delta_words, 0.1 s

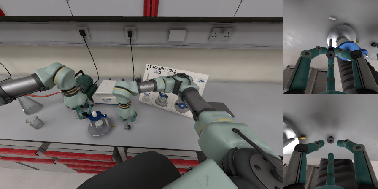R -81 488 321, 0 100 0, 87 0 -49, 39, tips 0 -28 147, 24 14 147, -24 14 146. L -314 418 329, 0 100 0, 81 0 58, 21, tips 0 18 146, 16 -9 145, -16 -9 145. Base. Head -24 40. Camera 552, 0 65 76, 100 0 0

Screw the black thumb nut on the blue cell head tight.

R right 0 close 1t500499500i500500500m501500500 L up 1 near 1 cw 40 close 15t500490496i488507494m512507494 B500500500
